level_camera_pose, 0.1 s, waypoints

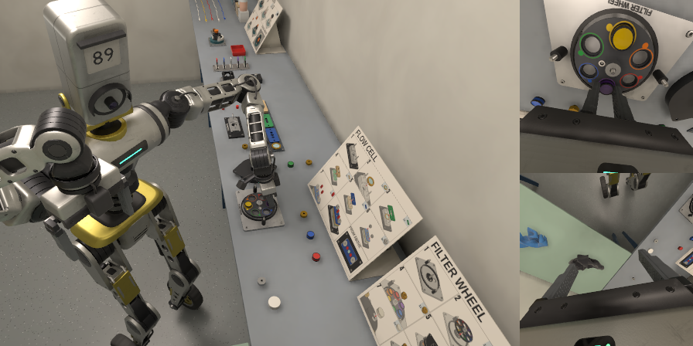R -265 520 402, 0 100 0, 55 0 84, 110. L 67 946 875, 20 98 4, -20 0 98, 24. Base. Camera 1833, 2 68 73, 100 -3 0
R434630351500600500555500584110 L517737469520598504480500598024 B500500500

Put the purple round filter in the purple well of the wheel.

L517737469520598504480500598000
